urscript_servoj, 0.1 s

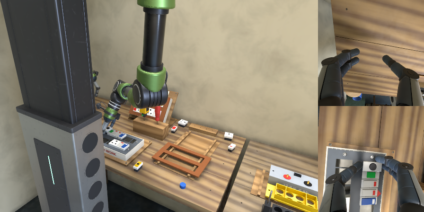R joints -54 -1 80 33 -89 30, 250 153 72, 12 41 -90, 96 18 21, 36, tips 0 -28 145, 12 18 144, -12 33 147. L joints 40 20 63 33 -105 58, 471 470 123, 0 0 -100, 9 -100 0, 53, tips 0 36 146, 12 -34 146, -12 -35 147. Torso joints 825. Base. Camera -527 -574 676, 80 44 -41, 49 -87 3
servoj([-0.9507, -0.0159, 1.3943, 0.5766, -1.5525, 0.5230]) # right
rq_move(182) # right
set_thumb([0.000, -0.028, 0.145]) # right
set_index([0.012, 0.018, 0.144]) # right
set_middle([-0.012, 0.033, 0.147]) # right
servoj([0.6940, 0.3475, 1.0987, 0.5814, -1.8400, 1.0100]) # left
rq_move(147) # left
set_thumb([0.000, 0.036, 0.146]) # left
set_index([0.012, -0.034, 0.146]) # left
set_middle([-0.012, -0.035, 0.147]) # left
set_torso([0.825])
set_base([0.000, 0.000, 0.0000])

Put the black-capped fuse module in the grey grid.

servoj([-0.9643, -0.0175, 1.4726, 0.5529, -1.6265, 0.5960]) # right
rq_move(151) # right
set_thumb([0.000, -0.035, 0.145]) # right
set_index([0.012, 0.031, 0.145]) # right
set_middle([-0.012, 0.038, 0.147]) # right
rq_move(148) # left
set_middle([-0.012, -0.036, 0.147]) # left
set_base([0.000, 0.000, -0.0001])
